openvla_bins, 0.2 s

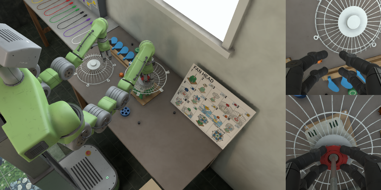R 16 -104 1496, -2 54 84, -38 -78 50, 22, tips 18 -19 147, 18 19 146, -18 19 146, -18 -18 147. L -234 -244 1563, 0 54 84, -37 -78 50, 20, tips 19 18 147, 18 -18 146, -18 -18 147, -18 18 147. Base. Camera 1350, 0 -54 -84

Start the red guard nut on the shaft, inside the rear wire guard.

128 129 128 128 173 200 14 128 128 128 128 128 128 128 128 128 128 128 128 128 128 128 128 128 128 41 128 128 128 128 128 128 128 128 128 128 128 128 128 128 128
